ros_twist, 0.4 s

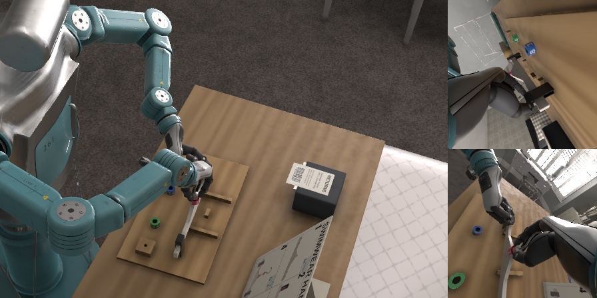R 524 0 112, 0 -1 -100, 43 90 -1, 10, tips 14 32 124, 25 57 125, 6 57 125. L 515 114 75, 93 1 -37, -1 100 1, 10, tips 19 -29 124, 18 -64 125, 6 -45 63. Base. Camera 848 -1118 1584, -15 65 -74, 95 29 6

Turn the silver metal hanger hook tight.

right_twist: {linear: {x: 0.000, y: 0.000, z: -0.001}, angular: {x: 0.00, y: -0.02, z: -1.62}}
right_gripper: {position: 0.000}
right_thumb: {thumb_x: 0.000, thumb_y: 0.000, thumb_z: 0.000}
right_index: {index_x: 0.000, index_y: 0.000, index_z: 0.000}
right_middle: {middle_x: 0.000, middle_y: 0.000, middle_z: 0.000}
left_twist: {linear: {x: 0.000, y: 0.000, z: 0.000}, angular: {x: 0.00, y: 0.00, z: 0.00}}
left_gripper: {position: 0.000}
left_thumb: {thumb_x: 0.000, thumb_y: 0.000, thumb_z: 0.000}
left_index: {index_x: 0.000, index_y: 0.000, index_z: 0.000}
left_middle: {middle_x: 0.000, middle_y: 0.000, middle_z: 0.000}
cmd_vel: {linear: {x: 0.000, y: 0.000}, angular: {z: 0.000}}
